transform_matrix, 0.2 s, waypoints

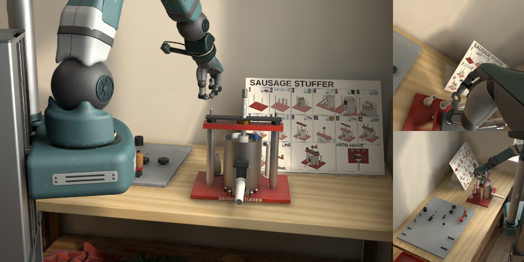R 392 388 1098, 0 0 -100, 67 74 0, 9, tips 18 30 107, 18 62 108, 7 45 64. Base. Camera 63 -1047 1391, 19 95 -25, 98 -20 1
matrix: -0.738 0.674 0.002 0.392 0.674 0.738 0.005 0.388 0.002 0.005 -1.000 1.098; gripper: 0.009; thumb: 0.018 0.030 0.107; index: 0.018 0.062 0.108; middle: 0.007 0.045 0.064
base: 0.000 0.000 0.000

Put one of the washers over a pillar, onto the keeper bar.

matrix: -0.712 0.703 0.002 0.394 0.703 0.712 -0.004 0.354 -0.004 -0.002 -1.000 1.089; gripper: 0.000; thumb: 0.017 0.032 0.105; index: 0.018 0.058 0.106
